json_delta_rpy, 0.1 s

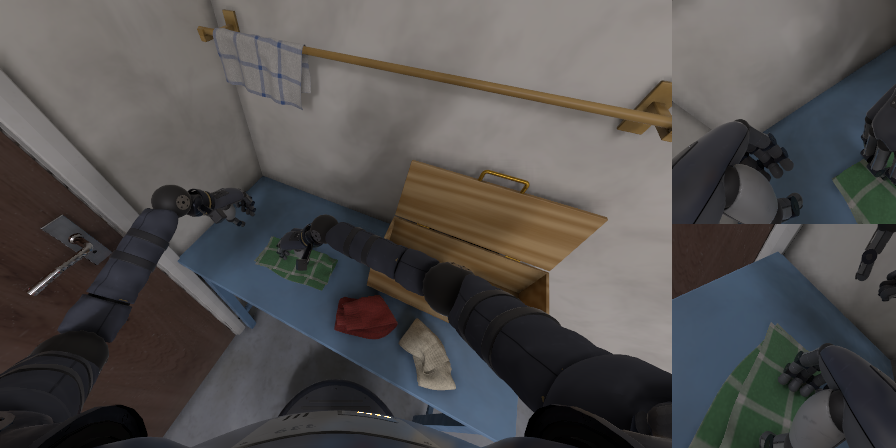R 531 129 18, 1 0 -100, 37 93 0, 54, tips 15 12 124, 21 81 125, 4 81 125, -13 82 122, -27 84 109. L 599 264 143, 8 -14 -99, -88 45 -14, 25, tips 15 -27 124, 21 -67 125, 4 -66 125, -13 -67 121, -27 -69 109. Base. Head 0 52. Camera 125 0 720, 61 0 -79, 0 -100 0

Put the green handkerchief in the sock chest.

{"right": {"position": {"x": 0.5, "y": 0.1, "z": -1.6}}}
